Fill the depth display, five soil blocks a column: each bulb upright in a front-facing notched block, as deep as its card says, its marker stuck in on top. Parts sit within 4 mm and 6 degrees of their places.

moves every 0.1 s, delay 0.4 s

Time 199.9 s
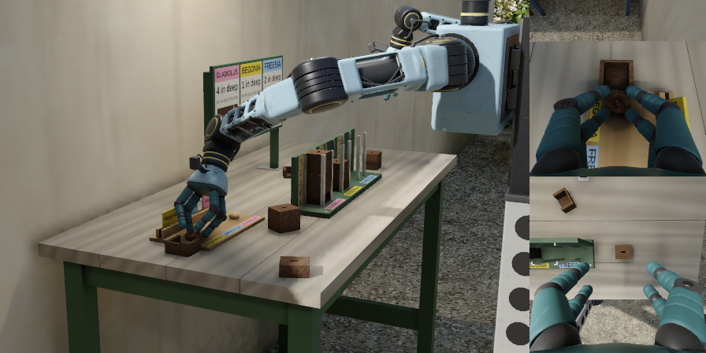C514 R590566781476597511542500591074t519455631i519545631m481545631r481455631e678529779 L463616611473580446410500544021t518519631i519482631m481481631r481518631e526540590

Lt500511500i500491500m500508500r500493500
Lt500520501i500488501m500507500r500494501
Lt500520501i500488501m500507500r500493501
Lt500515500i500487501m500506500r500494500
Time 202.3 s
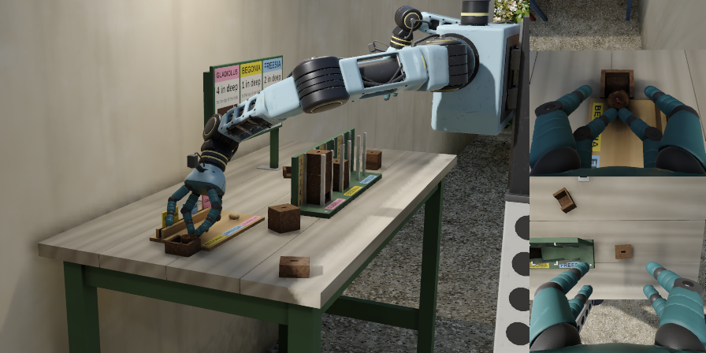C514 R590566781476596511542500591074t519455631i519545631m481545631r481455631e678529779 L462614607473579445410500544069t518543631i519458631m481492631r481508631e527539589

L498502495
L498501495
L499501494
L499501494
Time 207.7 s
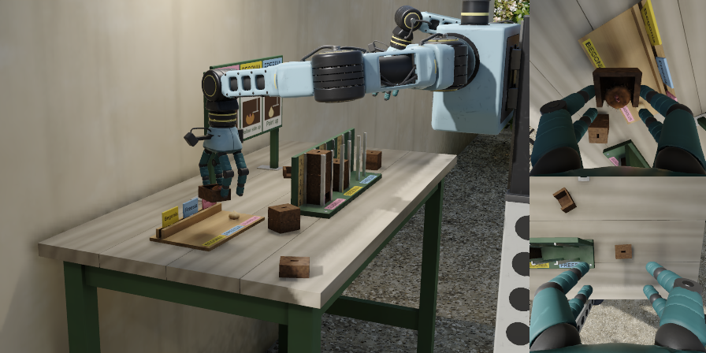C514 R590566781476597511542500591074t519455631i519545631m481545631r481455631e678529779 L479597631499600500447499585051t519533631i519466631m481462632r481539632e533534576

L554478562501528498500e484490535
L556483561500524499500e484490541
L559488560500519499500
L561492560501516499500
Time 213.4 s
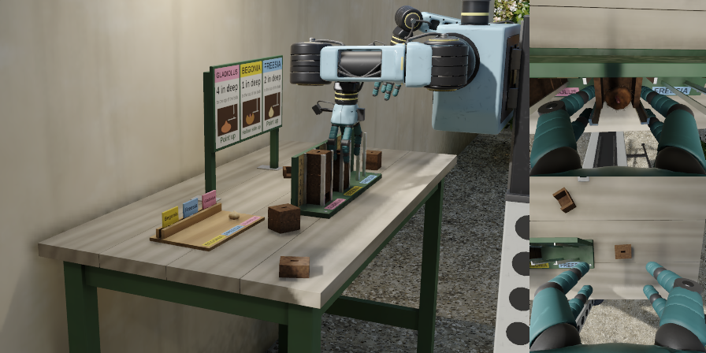C514 R590566781476596511542500591074t519455631i519545631m481545631r481455631e678529779 L553598711501600504543496590052t518534631i519466630m481457631r481543632e525533637

Lt501490501i500504501
Lt501493501
Lt500496500
Lt500498500
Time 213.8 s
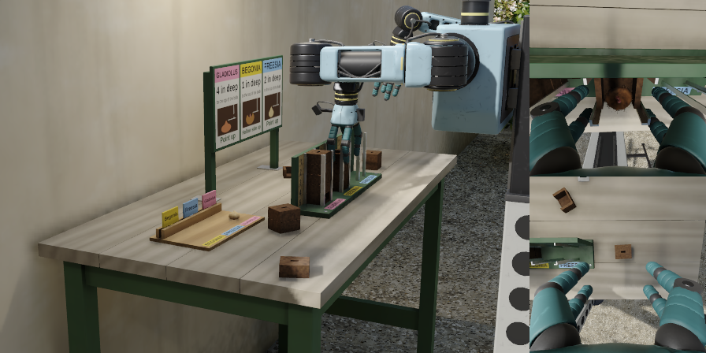C514 R590566781476597511542500591074t519455631i519545631m481545631r481455631e678529779 L553598711501600504542496590085t517554630i519453630m481457631r481543632e525534637

hold
hold
L506499496
L512499493
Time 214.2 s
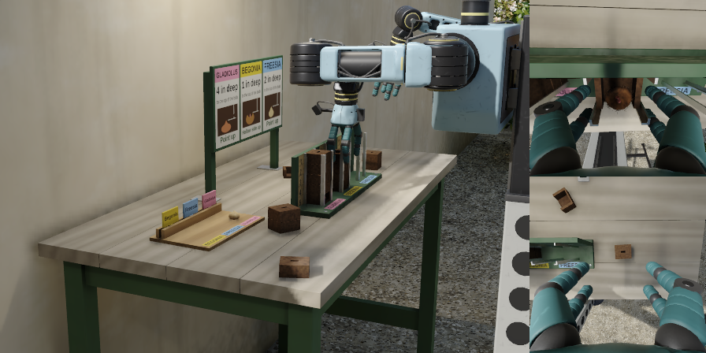C514 R590566781476597511542500591074t519455631i519545631m481545631r481455631e678529779 L553598711501600504542496590071t518543631i519457631m481457631r481543632e525534637

L520498490
L526497489500500501500
L527497496502500507500
L524498506505499514500
L521498516507499520500
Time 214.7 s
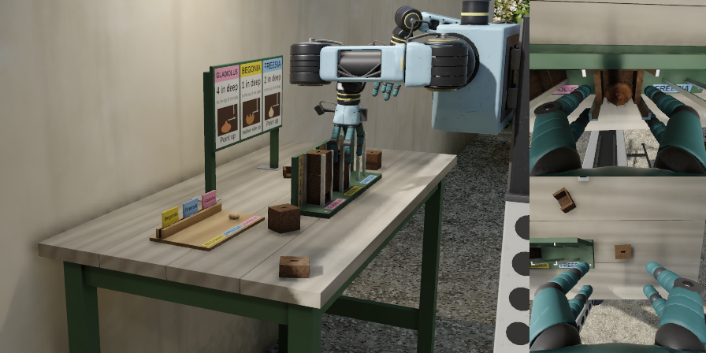C514 R590566781476597511542500591074t519455631i519545631m481545631r481455631e678529779 L556598709501600505542496590071t518543631i519457631m481457631r481543632e525533637

L518499522507499522500
L511500520506500519500
L505502515505500514500
L498502507
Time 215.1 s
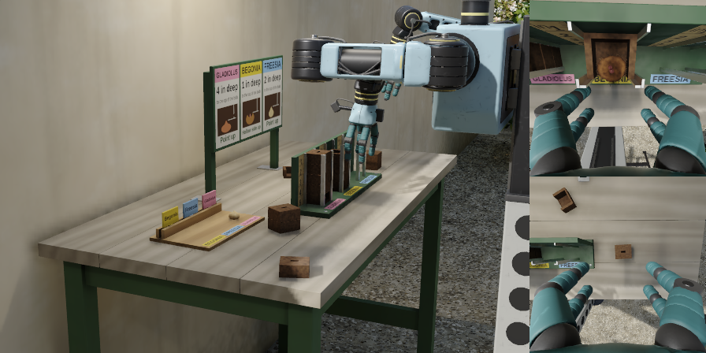C514 R590566781476597511542500591074t519455631i519545631m481545631r481455631e678529779 L564597709491599508542497591070t518543631i519457631m481457631r481543632e526532641

L495502503
L494501502
L494500502500500500500
L495500502
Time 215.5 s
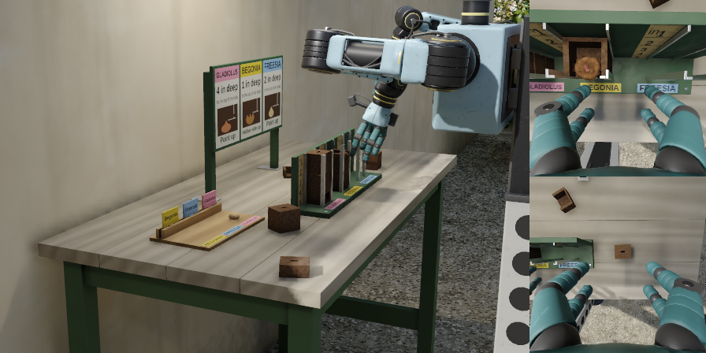C514 R590566782476597511542500591074t519455631i519545631m481545631r481455631e678529779 L567597716470594514542500591070t518543631i519457631m481457631r481543632e533528653

L495500501
L495500501
L495499500
L496499500
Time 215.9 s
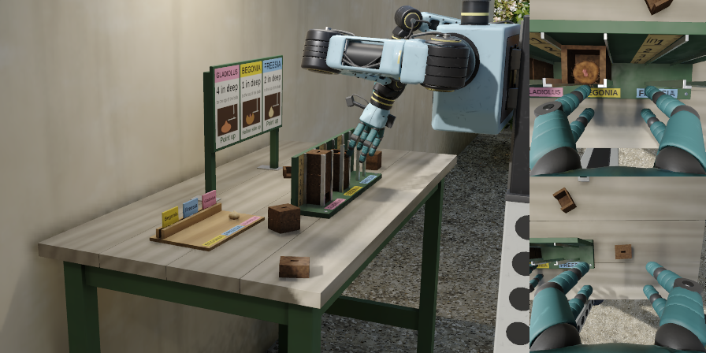C514 R590566781476596511542500591074t519455631i519545631m481545631r481455631e678529779 L564598718469594514542500591070t518543631i519457631m481457631r481543632e533528653

hold
hold
hold
hold
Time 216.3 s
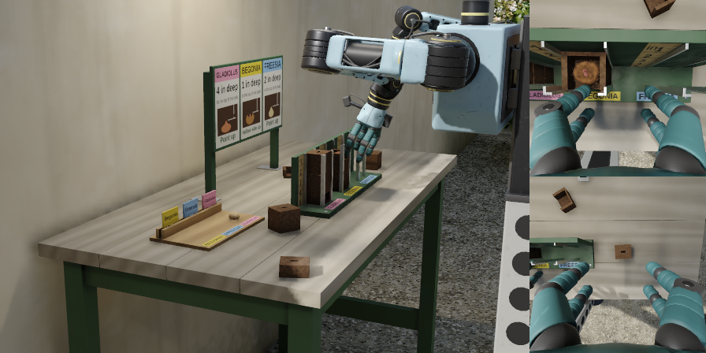C514 R590566781476596511542500591074t519455631i519545631m481545631r481455631e678529779 L563598718469594514542500591070t518543631i519457631m481457631r481543632e533528653

L505499497
L511497494
L516492492
L518486490
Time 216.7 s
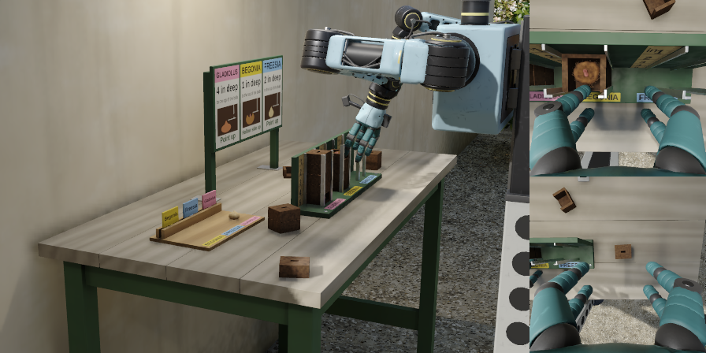C514 R590566781476596511542500591074t519455631i519545631m481545631r481455631e678529779 L562598719469594515542500591070t518543631i519457631m481457631r481543632e533528652

L515474485499501499500
L508466476498504498500
L491471459495508496500
L474482441493513494500
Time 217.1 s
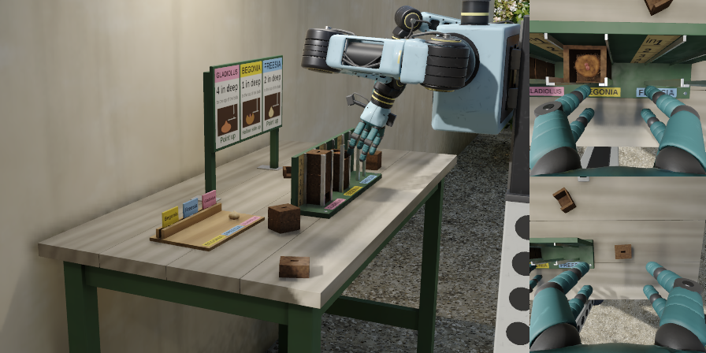C514 R590566781476597511542500591074t519455631i519545631m481545631r481455631e678529779 L566595717469594515542500591070t518543631i519457631m481457631r481543632e533527653

L463492429491516493500
L460495423490517492500
L460496423490518491500
L460496423491518491500
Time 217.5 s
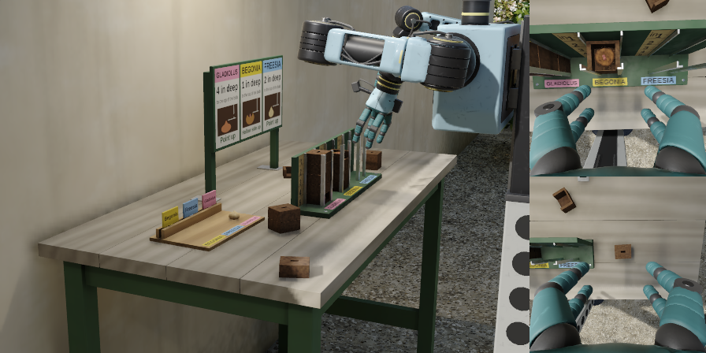C514 R590566782476596511542500591074t519455631i519545631m481545631r481455631e678529779 L567586708472595514548501588070t518543631i519457631m481457631r481543632e531523648

L460497424491518491500
L459500424492517491500
L457506426493515492500e537511414
L454514429495513493500e543512425
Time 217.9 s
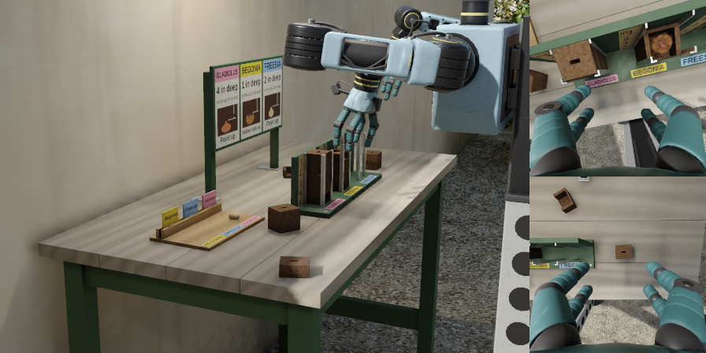C514 R590566781476596511542500591074t519455631i519545631m481545631r481455631e678529779 L553585682484598509565504576070t518543631i519457631m481457631r481543632e522523617

L452525434496510495500e542513441
L451534441497507496500
L454538451
L460537461
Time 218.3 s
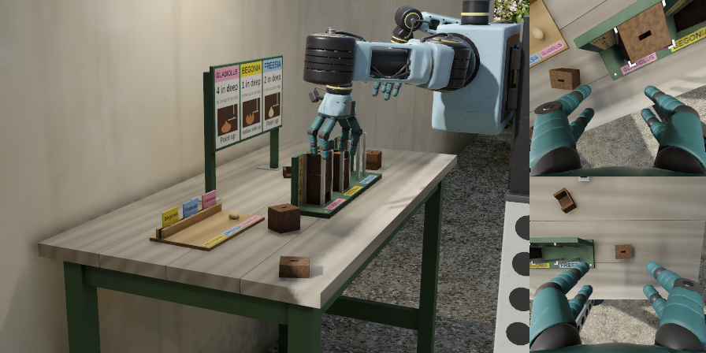C514 R590566781476596511542500591074t519455631i519545631m481545631r481455631e678529779 L538585657495600503579501561070t518543631i519457631m481457631r481543632e529527582

L471529472
L481521481
L490515489
L496513495
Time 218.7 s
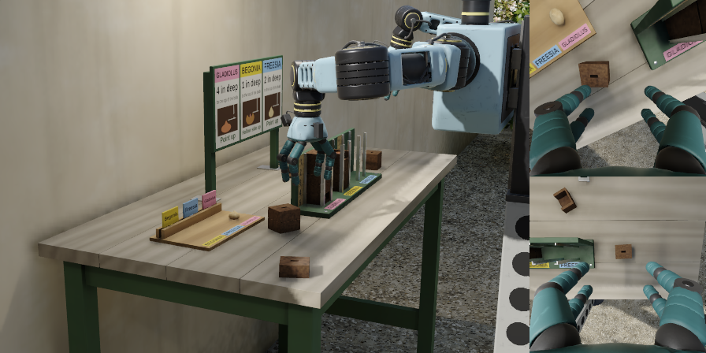C514 R590566781476596511542500591074t519455631i519545631m481545631r481455631e678529779 L522596638501600501584498554070t518543631i519457631m481457631r481543632e542531565

L500511498
L500509500
L500505500
L501503500
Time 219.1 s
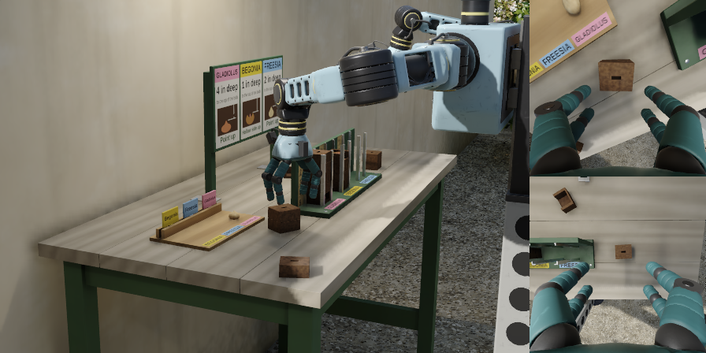C514 R590566781476596511542500591074t519455631i519545631m481545631r481455631e678529779 L515604631501600501584499554070t518543631i519457631m481457631r481543632e545533563

L501501499
hold
hold
hold
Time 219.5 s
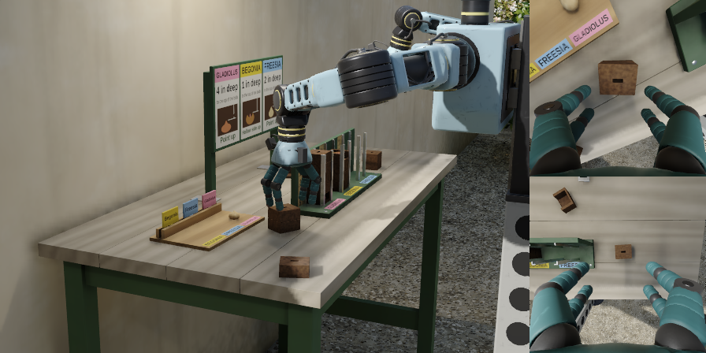C514 R590566781476597511542500591074t519455631i519545631m481545631r481455631e678529779 L515607631500600501584500554070t518543631i519457631m481457631r481543632e544534563

hold
hold
L501500500
hold
L501500501
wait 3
L499503501
L498507503499501500500
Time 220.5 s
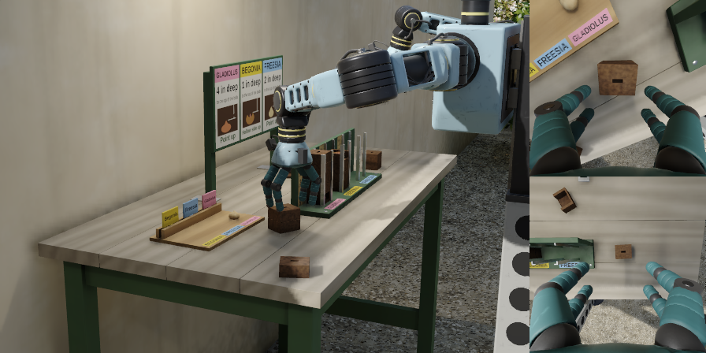C514 R590566781476596511542500591074t519455631i519545631m481545631r481455631e678529779 L515607632500600501584500554070t518543631i519457631m481457631r481543632e544534563

L498511503
L498512502
L499510501
L501508500
L501506500
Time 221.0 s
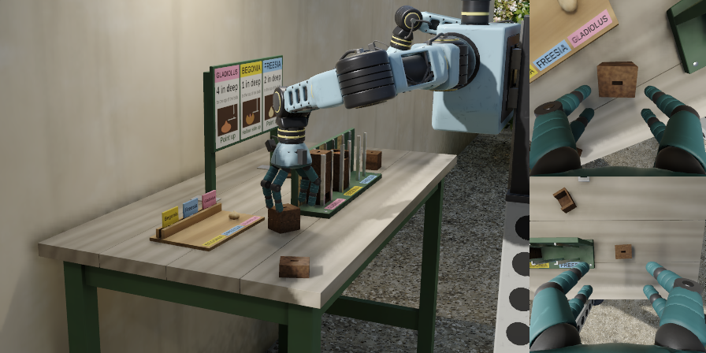C514 R590566781476596511542500591074t519455631i519545631m481545631r481455631e678529779 L514608632500600500584500554070t518543631i519457631m481457631r481543632e543534564

L501504500
hold
L501501499
hold
